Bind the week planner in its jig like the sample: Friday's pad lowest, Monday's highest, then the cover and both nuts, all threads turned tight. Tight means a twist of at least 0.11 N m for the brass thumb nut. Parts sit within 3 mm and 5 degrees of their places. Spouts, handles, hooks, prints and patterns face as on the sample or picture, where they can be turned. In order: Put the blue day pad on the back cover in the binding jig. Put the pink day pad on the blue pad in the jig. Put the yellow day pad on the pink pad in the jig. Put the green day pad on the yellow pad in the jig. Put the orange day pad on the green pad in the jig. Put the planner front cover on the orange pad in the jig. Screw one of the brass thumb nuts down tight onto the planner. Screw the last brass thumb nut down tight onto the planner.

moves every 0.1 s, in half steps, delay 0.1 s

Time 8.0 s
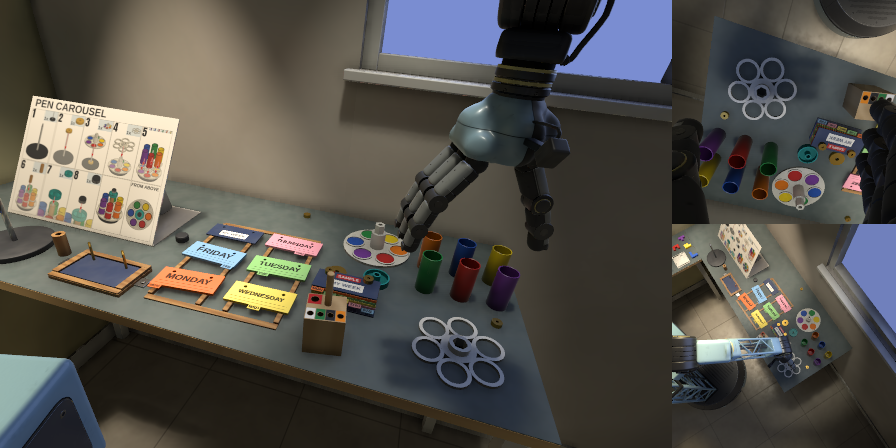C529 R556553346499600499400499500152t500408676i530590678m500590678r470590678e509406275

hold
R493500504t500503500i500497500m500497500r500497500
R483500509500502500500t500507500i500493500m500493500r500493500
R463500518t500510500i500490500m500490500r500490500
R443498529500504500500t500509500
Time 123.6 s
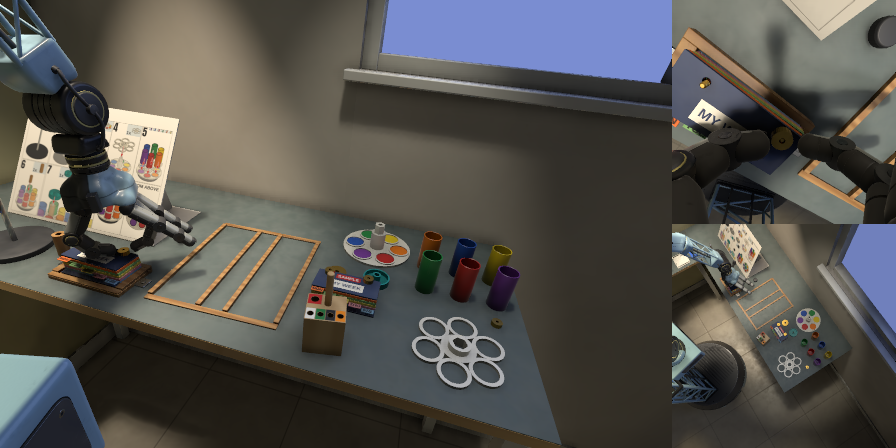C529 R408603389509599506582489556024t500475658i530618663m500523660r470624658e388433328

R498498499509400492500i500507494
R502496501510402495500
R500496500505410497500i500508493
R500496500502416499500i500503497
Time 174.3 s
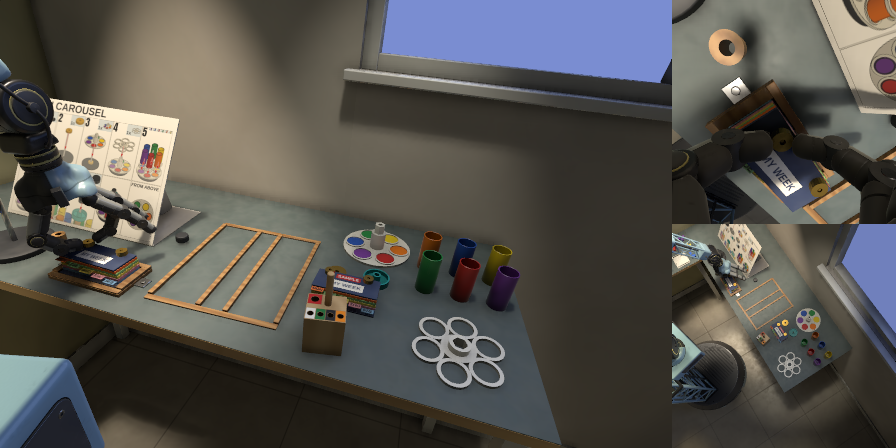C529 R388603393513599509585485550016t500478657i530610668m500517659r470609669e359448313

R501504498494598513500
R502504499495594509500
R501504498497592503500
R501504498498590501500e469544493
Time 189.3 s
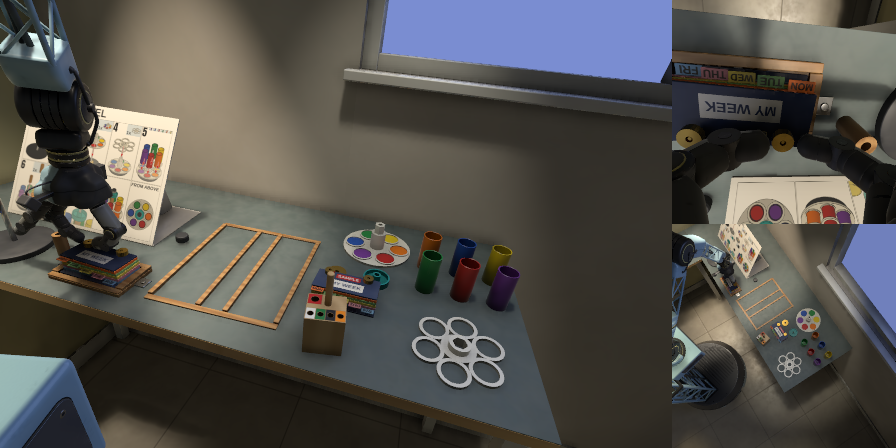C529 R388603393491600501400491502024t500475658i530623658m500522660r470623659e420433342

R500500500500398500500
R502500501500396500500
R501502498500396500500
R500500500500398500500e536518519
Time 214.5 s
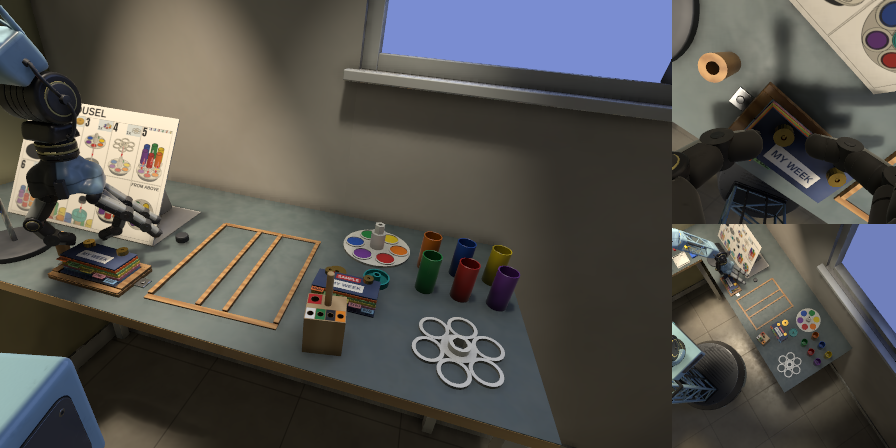C529 R388599393502600501590498543041t500467658i530623658m500531660r470624657e378436322

R508412479499500502500e515442448
R512410468
R514422460498500501500
R514436460
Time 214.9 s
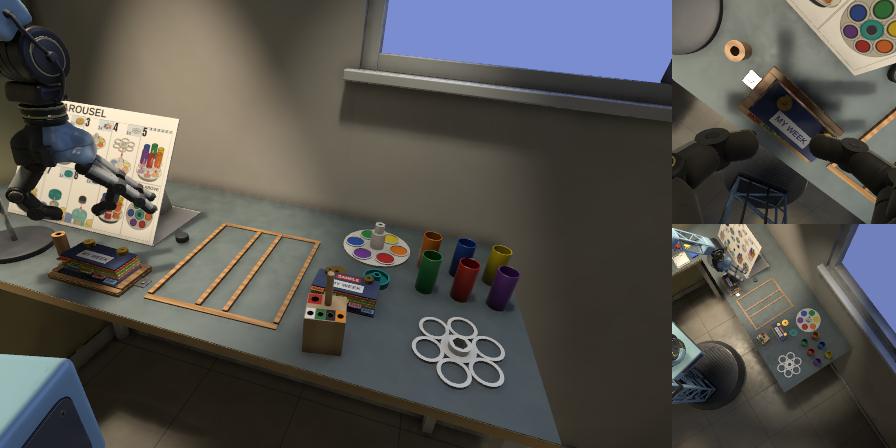C529 R390581388501600501590499543044t500465658i530623659m500533660r470624657e382423310

R513454470
R509466478
R506480485498500499500
R502488492
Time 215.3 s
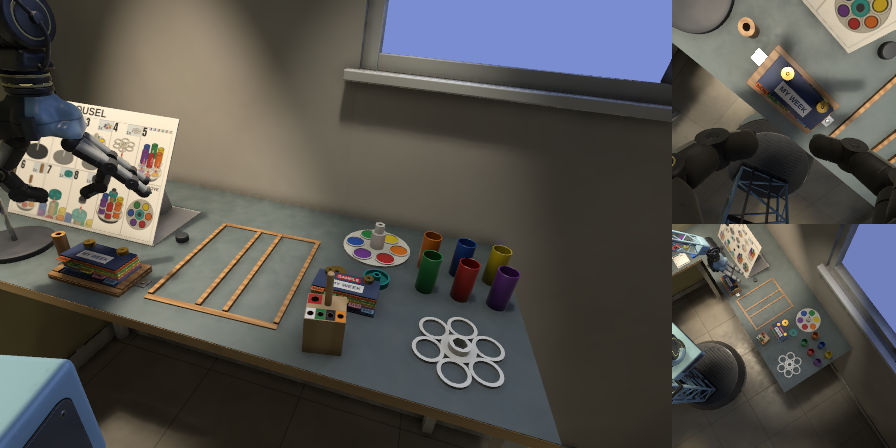C529 R392571382500600500590500543044t500465658i530623659m500533660r470624657e386416304

hold
hold
hold
hold
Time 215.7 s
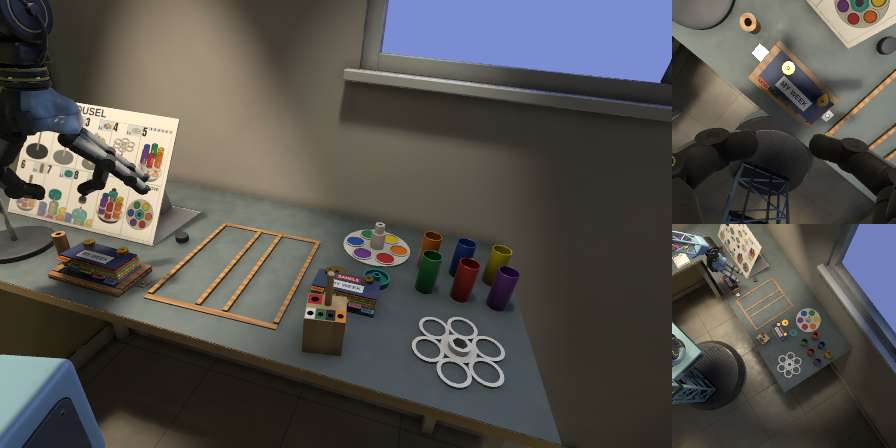C529 R392571382500600500590500543044t500465658i530623659m500533660r470624657e386416303

hold
hold
hold
hold
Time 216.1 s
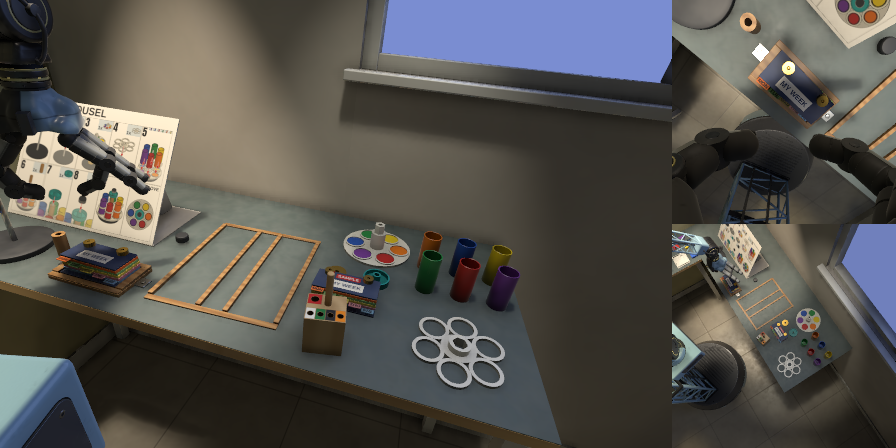C529 R392571382500600500590500543044t500465658i530623659m500533660r470624657e386416303

hold
hold
hold
hold
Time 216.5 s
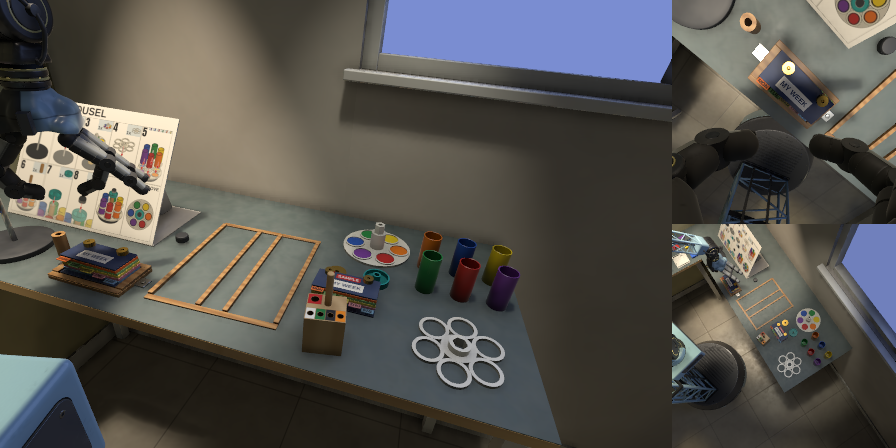C529 R392571382500600500590500543044t500465658i530623659m500533660r470624657e386416303

done
